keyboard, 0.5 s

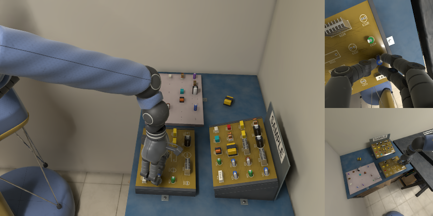R -16 882 648, 0 100 -7, -48 -6 -87, 3, tips 0 -14 176, 15 14 179, -15 9 177. Base. Camera 928, 0 67 74, 100 0 0

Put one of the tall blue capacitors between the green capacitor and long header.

> r5 x3
